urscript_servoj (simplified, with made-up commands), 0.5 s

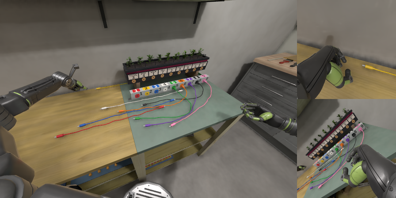R joints 30 61 -21 64 142 -67 -4, 517 -383 117, -3 98 -21, 100 2 -1, 8, tips 17 30 106, 18 64 107, 6 44 74, -10 40 66, -22 39 60. L joints 81 69 -89 64 64 -45 87, 601 601 62, 46 -24 -86, -37 -93 6, 11, tips 18 -28 107, 18 -65 108, 6 -44 74, -10 -40 66, -21 -39 60. Torso joints 389. Base. Camera 104 17 504, 72 14 -68, 20 -98 0
right: servoj([0.5164, 1.0713, -0.3670, 1.1176, 2.4857, -1.1753, -0.0645])
right: rq_move(233)
right: set_thumb([0.017, 0.030, 0.106])
right: set_index([0.018, 0.064, 0.107])
right: set_middle([0.006, 0.044, 0.074])
right: set_ring([-0.010, 0.040, 0.066])
right: set_little([-0.022, 0.039, 0.060])
left: servoj([1.4167, 1.2024, -1.5469, 1.1114, 1.1125, -0.7770, 1.5144])
left: rq_move(226)
left: set_thumb([0.018, -0.028, 0.107])
left: set_index([0.018, -0.065, 0.108])
left: set_middle([0.006, -0.044, 0.074])
left: set_ring([-0.010, -0.040, 0.066])
left: set_little([-0.021, -0.039, 0.060])
set_torso([0.389])
set_base([0.000, 0.000, 0.0000])

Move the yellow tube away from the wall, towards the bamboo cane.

right: servoj([0.5130, 1.0733, -0.3651, 1.1212, 2.4877, -1.1740, -0.0648])
right: rq_move(232)
right: set_thumb([0.017, 0.029, 0.107])
right: set_index([0.017, 0.064, 0.107])
right: set_middle([0.006, 0.044, 0.075])
right: set_ring([-0.010, 0.041, 0.066])
right: set_little([-0.021, 0.039, 0.060])
left: servoj([1.3602, 0.9089, -1.5236, 0.7855, 1.0990, -0.7204, 1.5065])
left: rq_move(227)
left: set_middle([0.006, -0.044, 0.075])
left: set_little([-0.021, -0.040, 0.059])
set_base([0.000, 0.000, -0.0001])
